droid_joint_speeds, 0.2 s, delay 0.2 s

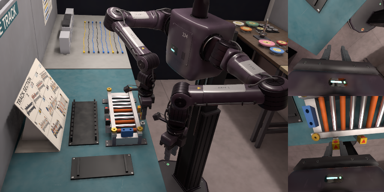R joints 97 2 -112 109 -67 0 34, 321 47 113, 0 0 -100, -30 -95 0, 21. L joints 105 82 -118 123 -78 -6 -120, 355 349 137, 0 0 -100, -94 -34 0, 33. Torso joints 856. Base. Camera 862 966 898, -43 -73 -53, -89 46 8

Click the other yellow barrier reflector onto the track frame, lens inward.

[-0.08, -0.03, -0.08, -0.05, 0.06, -0.08, -0.03, 1.00, 0.00, 0.00, 0.00, 0.00, 0.00, 0.00, 0.00, 0.70, 0.000, 0.000, 0.000, 0.00]
